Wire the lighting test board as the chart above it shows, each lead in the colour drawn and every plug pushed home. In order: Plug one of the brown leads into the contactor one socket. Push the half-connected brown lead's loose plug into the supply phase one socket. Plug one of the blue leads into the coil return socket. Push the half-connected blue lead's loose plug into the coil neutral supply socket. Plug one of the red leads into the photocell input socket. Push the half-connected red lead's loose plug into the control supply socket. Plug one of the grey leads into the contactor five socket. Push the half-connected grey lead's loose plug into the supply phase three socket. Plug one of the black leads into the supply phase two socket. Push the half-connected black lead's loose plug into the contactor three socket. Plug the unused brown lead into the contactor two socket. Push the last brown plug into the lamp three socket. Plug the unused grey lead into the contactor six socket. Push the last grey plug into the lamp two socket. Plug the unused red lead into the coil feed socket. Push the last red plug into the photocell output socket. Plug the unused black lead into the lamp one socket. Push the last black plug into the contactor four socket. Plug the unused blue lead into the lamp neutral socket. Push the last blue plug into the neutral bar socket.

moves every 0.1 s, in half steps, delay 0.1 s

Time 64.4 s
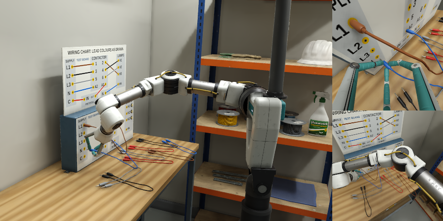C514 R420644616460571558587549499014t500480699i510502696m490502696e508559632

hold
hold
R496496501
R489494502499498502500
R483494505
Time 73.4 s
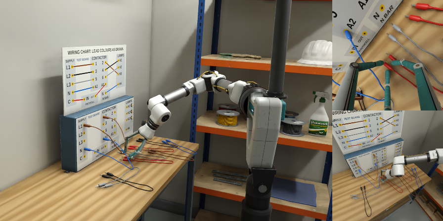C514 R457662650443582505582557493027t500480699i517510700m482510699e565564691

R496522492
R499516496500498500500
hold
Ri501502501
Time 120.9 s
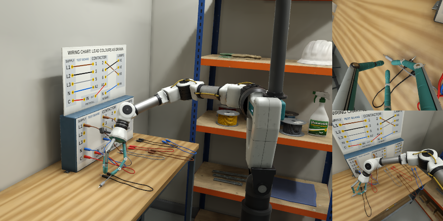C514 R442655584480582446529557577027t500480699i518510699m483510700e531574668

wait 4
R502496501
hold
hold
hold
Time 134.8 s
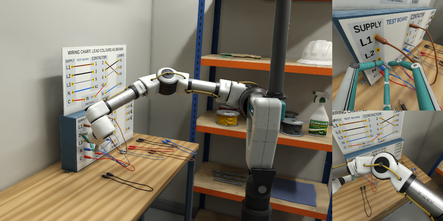C514 R417633616466549580590542512014t500480699i510502696m490503696e504556608

R485496501
R485496501
hold
R493496502
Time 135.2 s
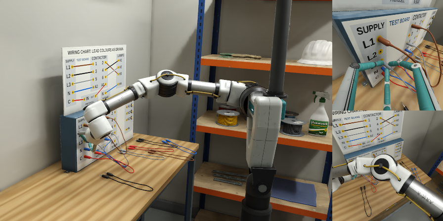C514 R415633617466549580590542512015t500480699i510503696m490504697e504557607

hold
hold
hold
R505496498i492498498m508498498
R510498497i500499500m500499500
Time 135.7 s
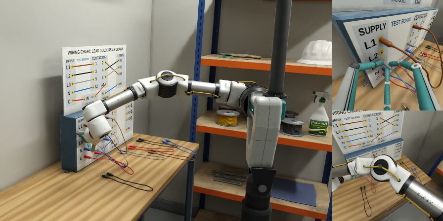C514 R414633617466549580590542512015t500480699i510504697m490504697e504558606

R516498497t500499500i501500500m499500500
R520500497499500497500t500498500i501501500m499501500
R525500494498500493500i501502500m499502500
R527500495496498488500
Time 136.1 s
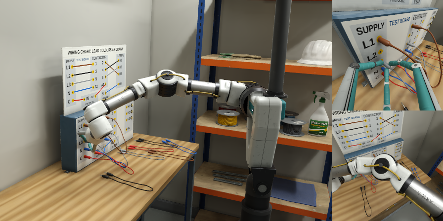C514 R415633617466549580590542512018t500479699i512504697m488504697e504557608

R520500497i502502500m498502500
Ri503502500m497503500
Rt500501500
Rt500503500
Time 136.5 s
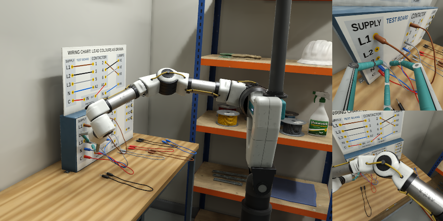C514 R418634617468552579592537513024t500476700i514506697m485507697e504555610

hold
Rt500504499
Ri485493499m515493499
hold
Rm513493499
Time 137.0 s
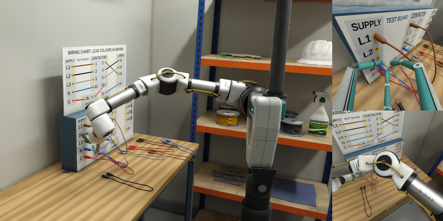C514 R418634617468553579592537513022t500477700i513506697m487507697e504555610

hold
hold
hold
hold
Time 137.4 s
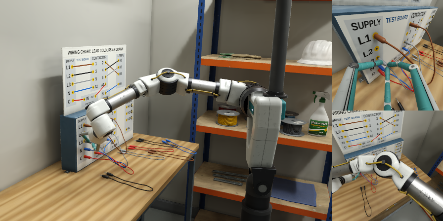C514 R419634616468553579592537512011t500478699i506502698m493503698e504555610

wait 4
R493496502
R483496505
R476496508
R471496509t500501500
R475496510
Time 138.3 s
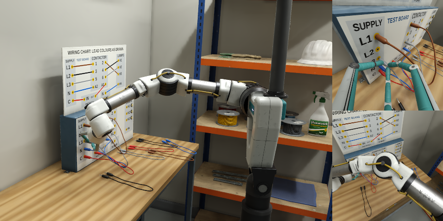C514 R417634616468553579592537512012t500480699i506505698m493506699e504557609

Ri493493497
Ri489488494m511489494
Ri484483492m516484491
Ri484480490m519481488
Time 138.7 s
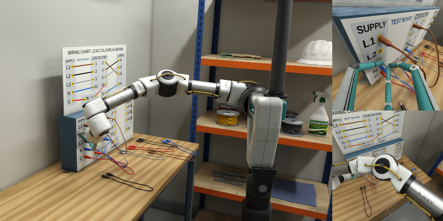C514 R415634617469553579592537512011t500480699i505505698m494505698e504557608

Ri484479490m518480488
R490496505i484479489m518480488
hold
R490496503t500504500i515510503m484510503
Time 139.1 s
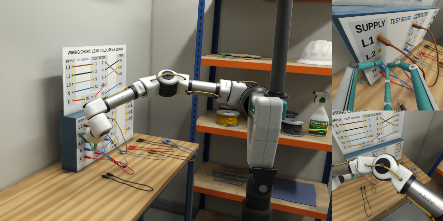C514 R416634617469553579592537512008t500477700i504501697m496501696e504557608

R495496502i518512504m481512504
R500496500t500505500i520513503m479512504
R512498496i507505501m492505501
R517496494i498499500m502499500
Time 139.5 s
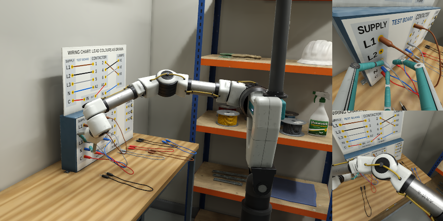C514 R415634617468553579592537513036t500480700i523514700m477514700e504557608

R521494490i494496499m506497499
R524486475496502501500
R532474454483504505500t500502499
R539468433472504511500m501499500
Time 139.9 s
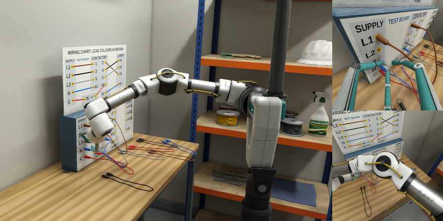C514 R418633615468553578592538512027t500482700i518510699m482511699e504555609

R546470421465506515500t500498500
R557484421460506517500
R570496432457508518500
R583508447455508518500
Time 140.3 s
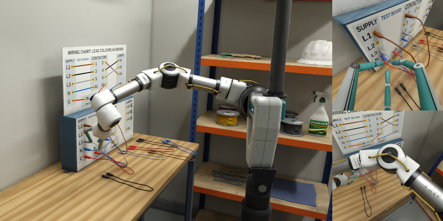C514 R425630603465565568589546501027t500481699i517510699m483510700e506549614

R595514467455508518500
R598526483455508518500
R593542496454508520500e537506609
R578562503456508520500
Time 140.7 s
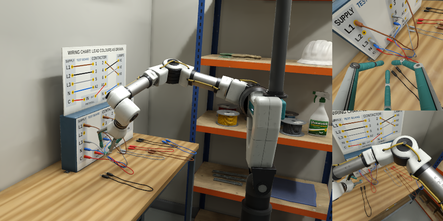C514 R441635596459577549582555483027t500480699i517510699m483510700e511546633

R560580505456508520500
R538586506459506519500
R521586506462506516500
R509568505472504513500
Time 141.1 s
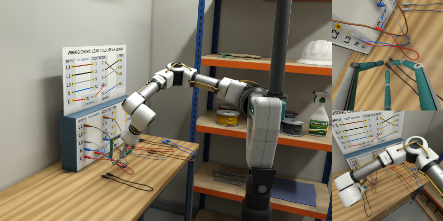C514 R448647597453581534576557468027t500480699i517510699m483510700e515551645

R503544503
R502522501
hold
hold
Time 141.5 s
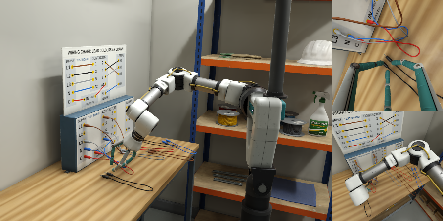C514 R448655597449582527573557462027t500480699i517510699m483510700e518557651

hold
hold
R487514512
R475530523500502500500e501516504
R468544529
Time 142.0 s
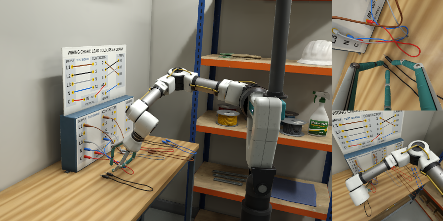C514 R447656598450582527573557462027t500480699i517510699m483510700e518558651

R471546526
R482544515
R493540508
R497526501
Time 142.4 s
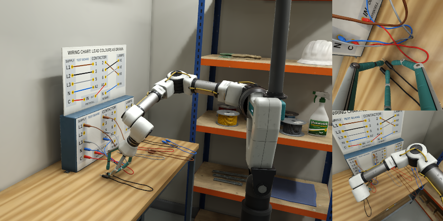C514 R443665602450582527572557461027t500480699i517510699m483510700e517563651

R501514498
hold
Ri500503501m499503501
hold
Ri500504502m498505502
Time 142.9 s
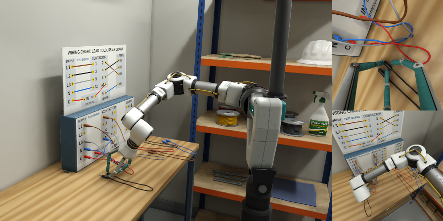C514 R442666602450582527572557461024t500480699i517507698m484507698e517564651

Ri476489490m524489490
hold
hold
Ri484498494m516497494
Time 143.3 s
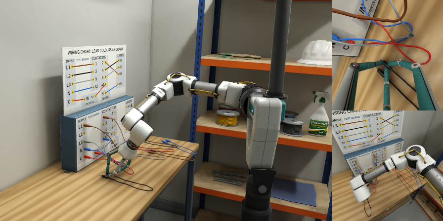C514 R442667602450582527572557461014t500479700i510501695m490501696e517564651

Ri484500495m515499495
R501496498
Ri485500496
hold
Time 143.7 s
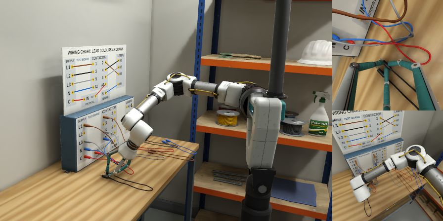C514 R442667602450582527572557461014t500479700i510502696m490502696e517564651

hold
hold
R500474489508500496500
R496452482516498491500
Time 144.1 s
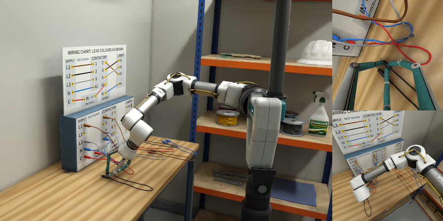C514 R442667602450582527572557461014t500480700i511502696m491502696e517564651

R485440467526496486500i484498495
R472444460535494481500
R462450458539494480500
R457450465542494479500e457478384
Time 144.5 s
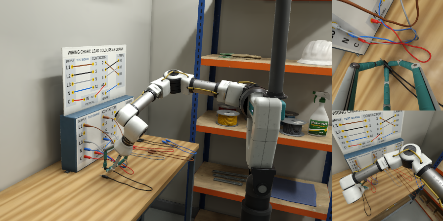C514 R439657598457581540579556473014t500480700i511502696m491502696e511559638

R459446479544494480500
R461442490544494480500
R465442498543494482500
R464442504543494482500
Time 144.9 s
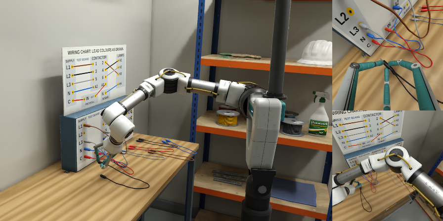C514 R432649597464574557585551489014t500480700i511502696m491502696e506556620

R463442508543494482500
R464442510543494482500
R465444513545494482500
R466446517544494484500
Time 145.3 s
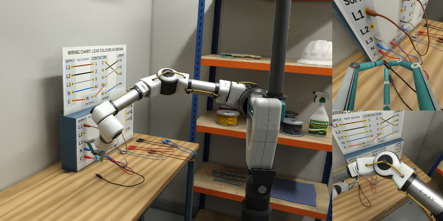C514 R427639600469562572591542503014t500480700i511502696m491502696e504556607

R469448521544494484500
R473448526544494484500
R484452532544496484500
R493456542544496484500
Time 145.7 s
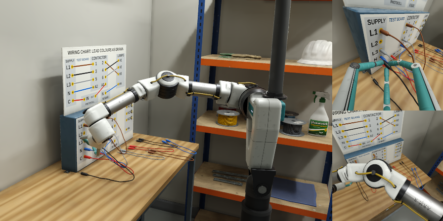C514 R422631604471547583593533514014t500480700i511502696m491502696e503557598

R501466549540496485500
R502476552535498487500
R498486542
R493492525512500496500
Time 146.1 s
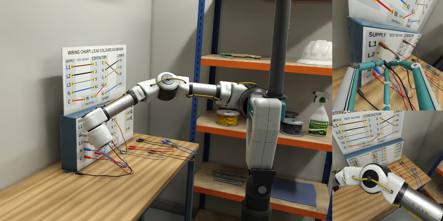C514 R422625612473531591595521521014t500480700i511502696m491502696e503558594

R490496511
R492498504
R494498500
hold
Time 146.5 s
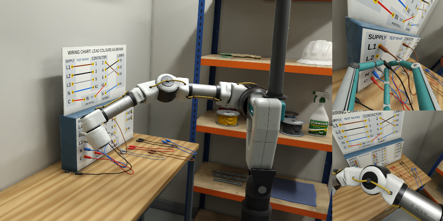C514 R420624615473528592596519522014t500480700i511502696m491502696e503560594

hold
hold
hold
hold
